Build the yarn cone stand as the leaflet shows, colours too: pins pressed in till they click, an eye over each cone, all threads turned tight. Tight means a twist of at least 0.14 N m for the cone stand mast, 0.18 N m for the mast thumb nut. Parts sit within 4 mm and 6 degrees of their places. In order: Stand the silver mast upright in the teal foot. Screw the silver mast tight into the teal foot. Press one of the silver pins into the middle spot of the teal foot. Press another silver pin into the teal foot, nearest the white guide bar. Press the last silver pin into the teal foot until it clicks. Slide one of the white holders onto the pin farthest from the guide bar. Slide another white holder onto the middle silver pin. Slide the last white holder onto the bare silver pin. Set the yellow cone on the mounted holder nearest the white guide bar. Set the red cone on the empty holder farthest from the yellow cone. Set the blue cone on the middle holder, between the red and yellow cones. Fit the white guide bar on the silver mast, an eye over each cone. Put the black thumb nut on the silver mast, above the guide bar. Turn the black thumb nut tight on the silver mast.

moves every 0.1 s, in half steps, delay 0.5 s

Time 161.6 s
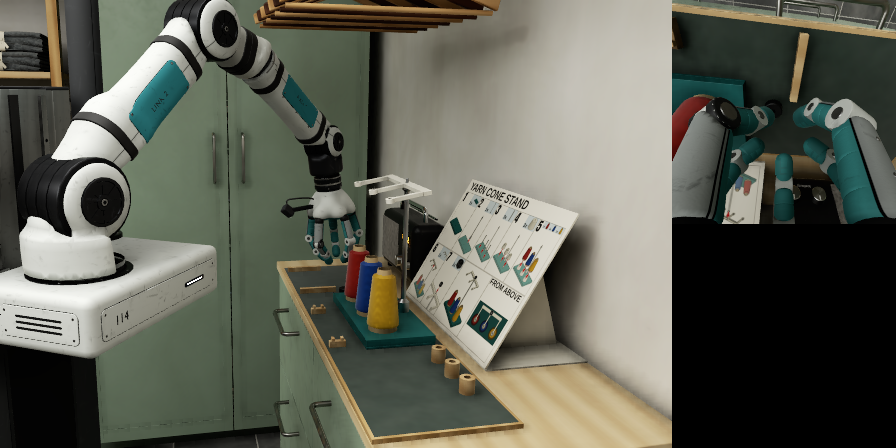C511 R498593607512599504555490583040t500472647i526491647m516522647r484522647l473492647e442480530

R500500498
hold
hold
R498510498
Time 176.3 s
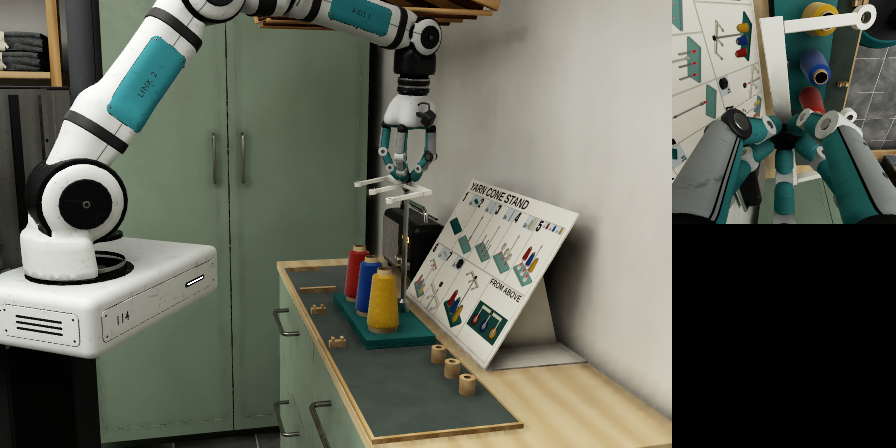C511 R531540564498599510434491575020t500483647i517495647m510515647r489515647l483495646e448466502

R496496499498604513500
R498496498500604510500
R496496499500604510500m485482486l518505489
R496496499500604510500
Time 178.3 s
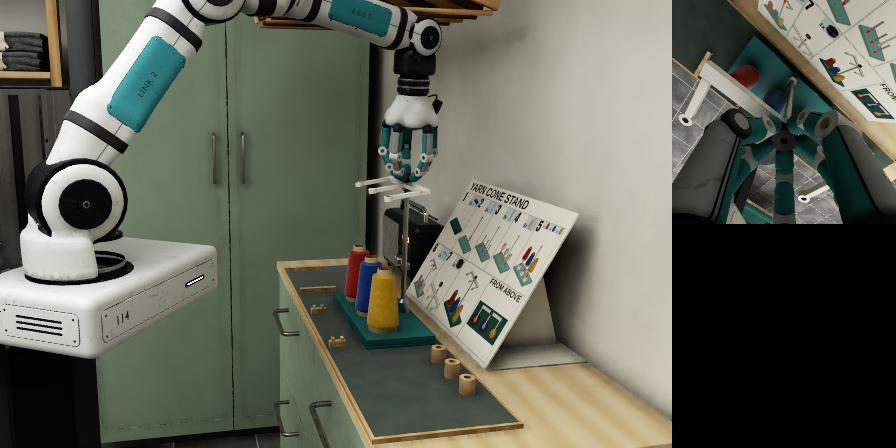C511 R531541564498599510491510401019t500482647i517494647m511514646r490514646l484494646e448466502

R496496499502512502500t500499500i501500500m501500500r501500500l500500499
R496496499500506500500r500500499l500500499
R498496498500502500500t500499499m500500499r500500499l499500499
R498496498500488498500t500500499i500500499m500501499r500501499
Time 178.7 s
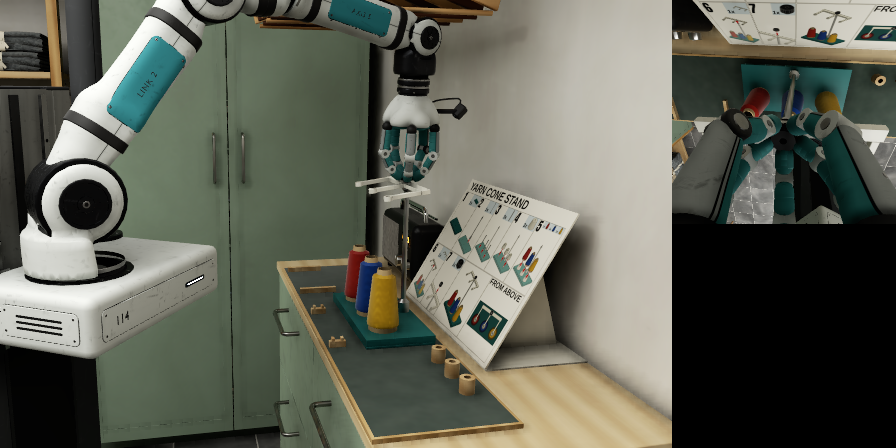C511 R531541564498600510433506426019t500482647i517495647m510514646r490514646l483494647e448466502

R498494498501466496500t500498500i502499500m501502500r498502500l497499500
R496494499503436493500t500493500i506498499m504506500r496506500l494498500
R498496498502410491500t500494500i507497499r496505500
R498498498502398489500t500497499i504498499m503504500r497503500l496499500
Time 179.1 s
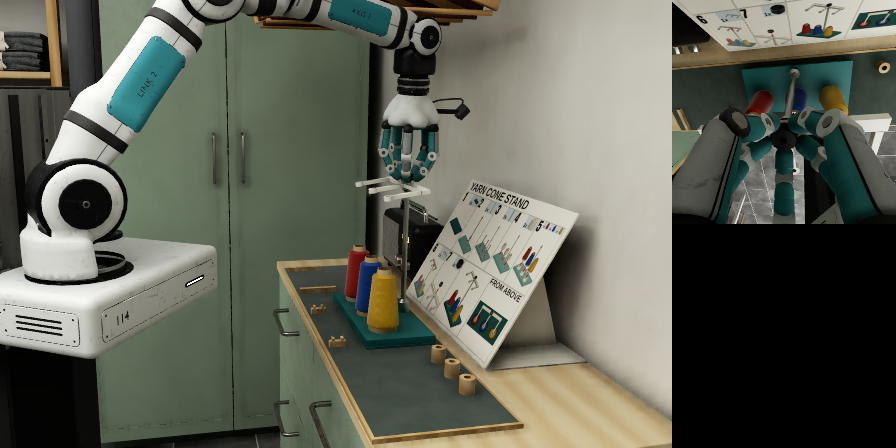C511 R531540564498599510427505432023t500480648i519494648m511515647r489516647l482493647e448466502

R498498498502396489500i501499500m501501500r499501500l499500500
R496498499502394489500
R498498498502394489500
R498498498502396489500
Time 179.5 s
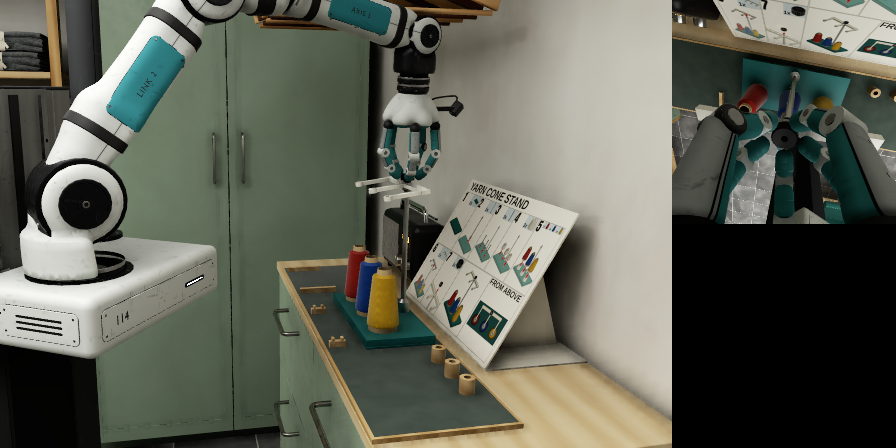C511 R531540564498599510455508411031t500476647i522493647m513519646r487519646l478492646e447466502

R497498496504396489500
R496498499504396489500
R498496498502396489500
R498496498502396489500
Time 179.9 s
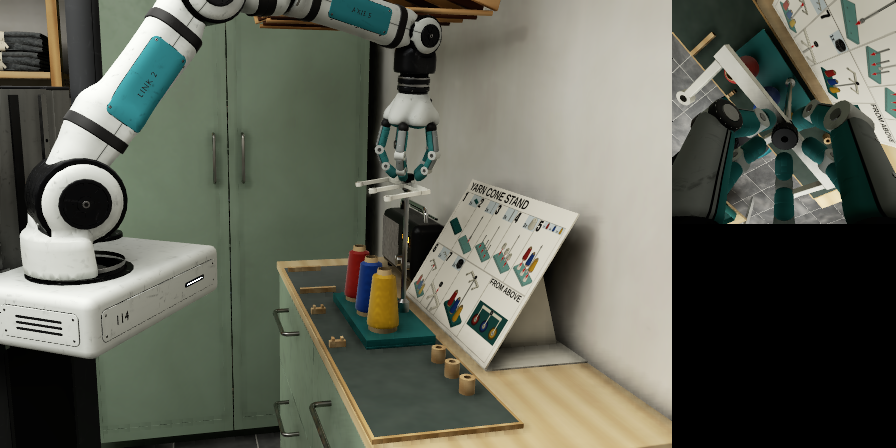C511 R531540564498599510533510406035t500475646i525492646m515521646r485521646l476492647e448466502

R498498498502396489500
R498498498502394489500
R496498499502394489500
R496498499502396489500
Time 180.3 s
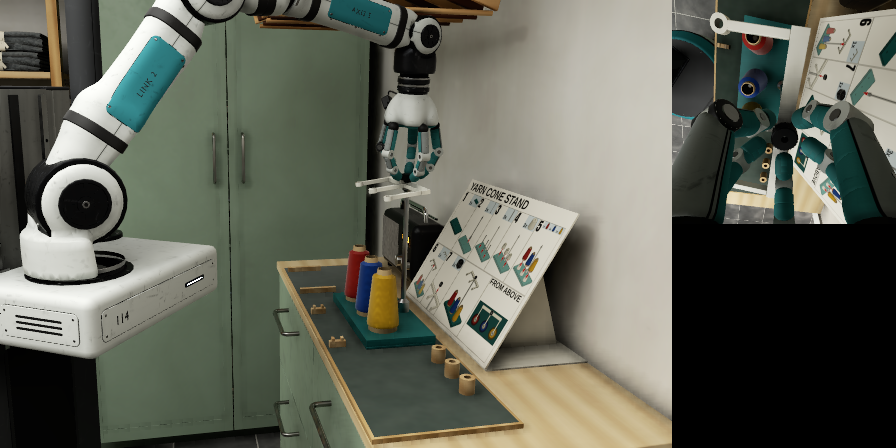C511 R531540564498599510591506458035t500475646i524492646m515521646r485521646l476492646e447466502

R498498498504396489500
R498498498504396489500
R498498498502396487500
R498496498502396487500
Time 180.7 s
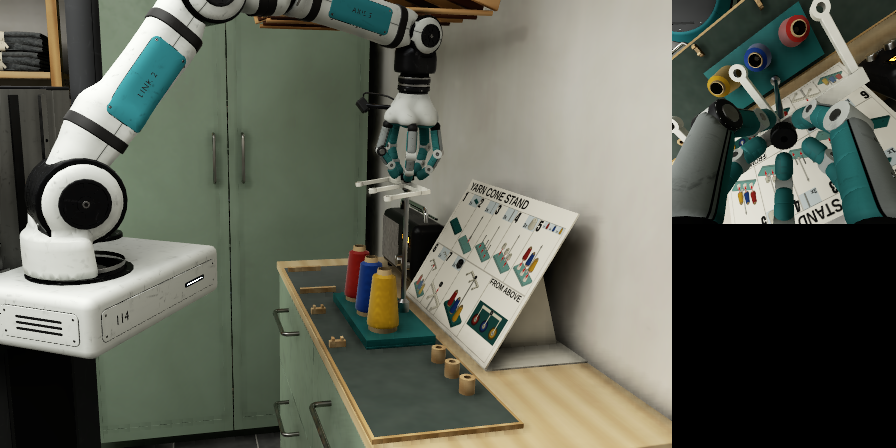C511 R531540564497599510593499536035t500475646i524492646m515521646r485521646l476492646e448466502

R496496499502396489500
R496498499502396489500
R498498498502394489500
R498498498502394489500
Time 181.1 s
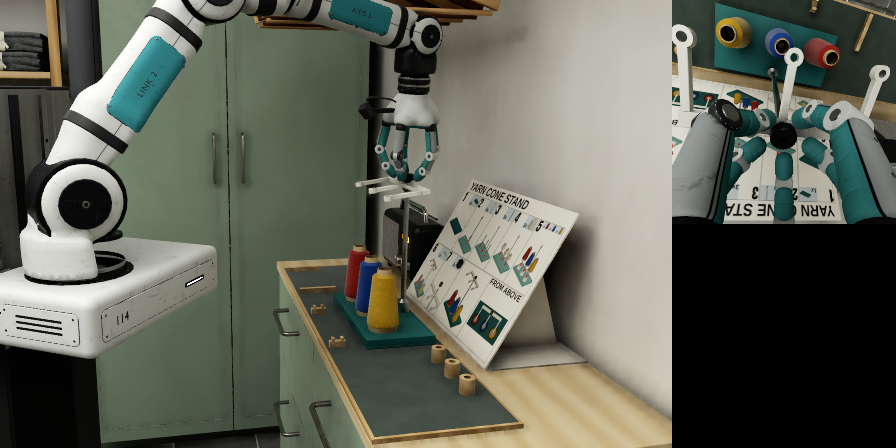C511 R531540564498599510539491592035t500475646i524492646m515521646r485521646l476492646e448466502

R498498498502396489500
R496498499504396489500
R496498499504396489500
R497498496502396487500
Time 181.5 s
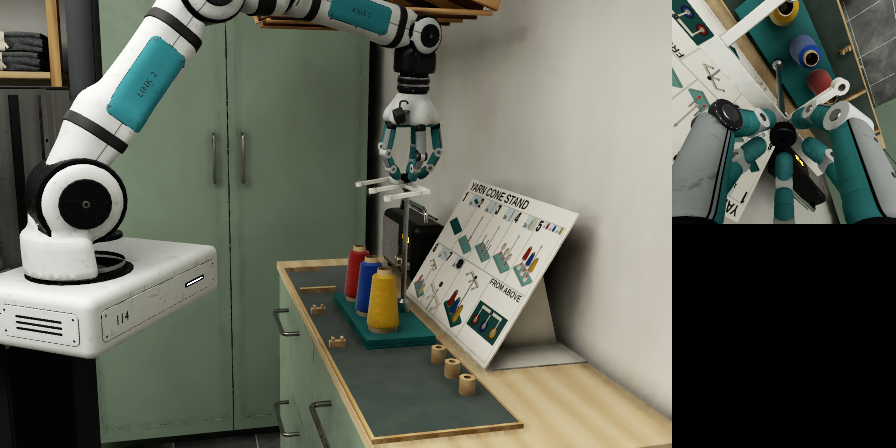C511 R531540564498599510461490592035t500475646i524492646m515521646r485521646l476492646e448466502

R498498498502400487500
R498500498502424491500
R498502498501452496500
R498500498500478498500
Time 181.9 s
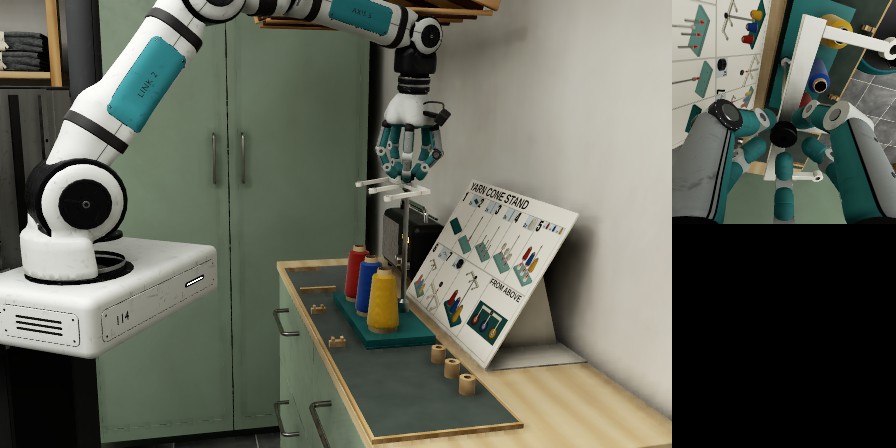C511 R531540565497599510407494536035t500475646i524492646m515521646r485521646l476492646e448466502

hold
hold
R496498499502502500500t500501500i499501500r500499500l501501500
R496498499500504500500t500505500i496502500m498497500r502497500l504502500
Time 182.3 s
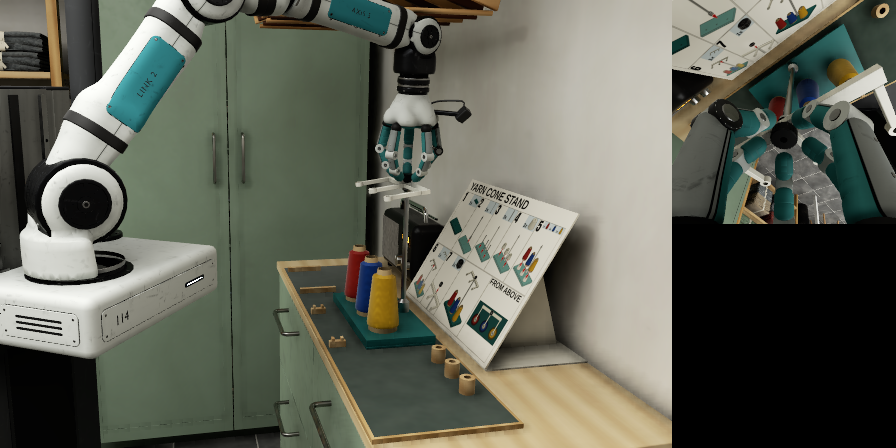C511 R531540564498599510404501472035t500475646i524492646m515521646r485521646l476492646e447466502

R498498498500506500500
R498498498500508500500t500505500i495501500m498497500r503497500l505502500
R498498498500518502500t500505500i495501500m497496500r503497500l505501500
R498496498499534504500t500504500i495501500r503497500l505501500
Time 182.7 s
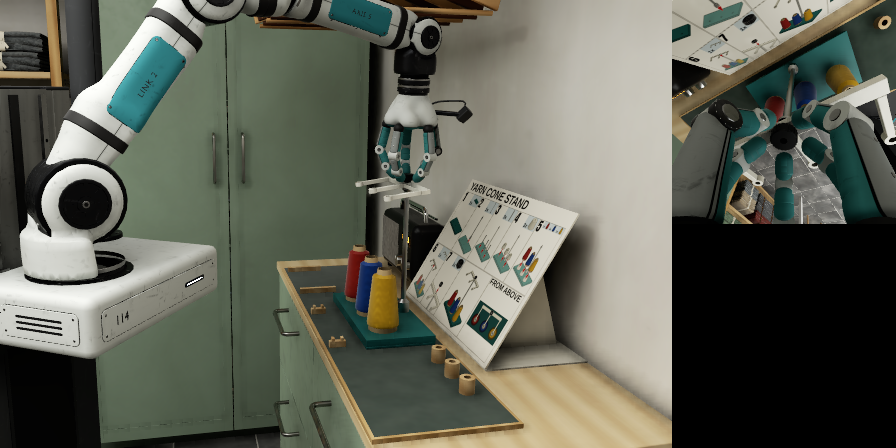C511 R531540564498599510406501467035t500475646i524492646m515521646r485521646l476492646e448466502

R498498498499562506500t500499500i497501500m497496500r502496500l505501500
R496498499498588509500i500500499m497496500r502496500l501500499
R495498497498600511500t500506497i492503495m496494496r504494496l508502496
R496500499498604511500t500514494i484506491m491489492r508489492l515505491
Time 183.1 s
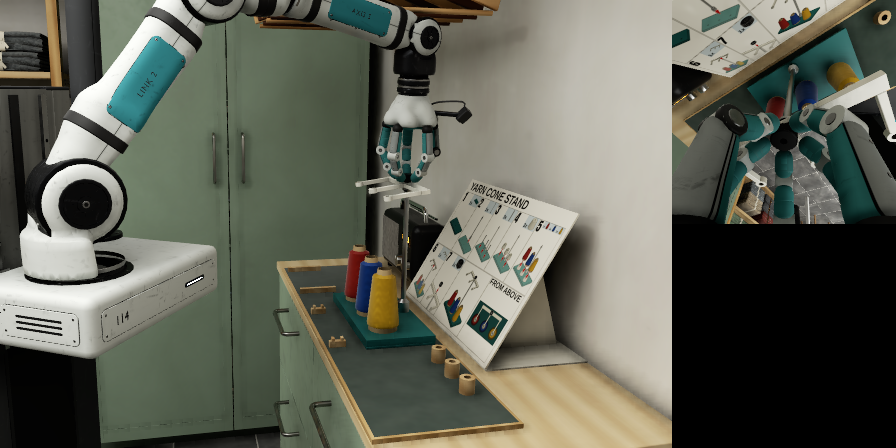C511 R531541564498599510404501472027t500480646i520494647m513518646r487518646l480494647e448466502

R498498498498604511500t500518491i479508488m488485488r511484488l522507487
R498498498498604511500m487485488l521505486
R496496499498604511500t500515492r511483488l522503487
R496496499498604511500
